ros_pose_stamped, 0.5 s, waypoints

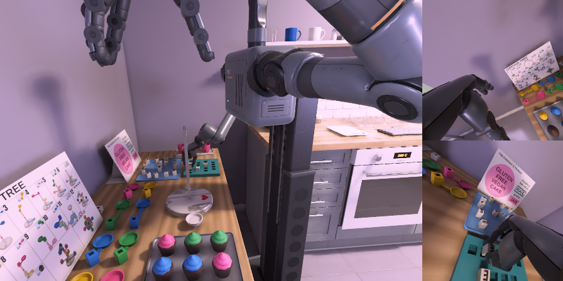R 271 -337 56, 1 -1 -100, 87 -50 1, 5, tips 15 31 123, 25 61 125, 6 45 63, -14 42 56. L 391 463 571, 0 0 -100, -100 0 0, 96, tips 17 13 122, 29 -106 123, 6 -107 125, -18 -107 121. Base. Camera 395 752 549, -21 -93 -31, -97 23 -3
right_pose: {position: {x: 0.2714, y: -0.3368, z: 0.0555}, orientation: {x: 0.866, y: 0.501, z: 0.001, w: 0.005}}
right_gripper: {position: 0.0053}
right_thumb: {thumb_x: 0.0155, thumb_y: 0.0308, thumb_z: 0.1230}
right_index: {index_x: 0.0247, index_y: 0.0608, index_z: 0.1246}
right_middle: {middle_x: 0.0056, middle_y: 0.0445, middle_z: 0.0631}
right_ring: {ring_x: -0.0135, ring_y: 0.0425, ring_z: 0.0564}
left_pose: {position: {x: 0.3908, y: 0.4634, z: 0.5711}, orientation: {x: -0.707, y: 0.707, z: 0.000, w: 0.000}}
left_gripper: {position: 0.0960}
left_thumb: {thumb_x: 0.0169, thumb_y: 0.0127, thumb_z: 0.1219}
left_index: {index_x: 0.0291, index_y: -0.1060, index_z: 0.1235}
left_middle: {middle_x: 0.0056, middle_y: -0.1069, middle_z: 0.1246}
left_ring: {ring_x: -0.0180, ring_y: -0.1070, ring_z: 0.1210}
base: {forward: 0.0000, left: 0.0000, turn_left: 0.000}

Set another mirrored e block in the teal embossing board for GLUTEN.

right_pose: {position: {x: 0.2717, y: -0.3367, z: 0.0502}, orientation: {x: 0.865, y: 0.502, z: 0.001, w: 0.004}}
right_gripper: {position: 0.0000}
right_thumb: {thumb_x: 0.0194, thumb_y: 0.0418, thumb_z: 0.1200}
right_index: {index_x: 0.0237, index_y: 0.0507, index_z: 0.1214}
right_middle: {middle_x: 0.0056, middle_y: 0.0446, middle_z: 0.0630}
right_ring: {ring_x: -0.0134, ring_y: 0.0425, ring_z: 0.0563}
left_pose: {position: {x: 0.3911, y: 0.4637, z: 0.5709}, orientation: {x: -0.707, y: 0.707, z: 0.000, w: 0.000}}
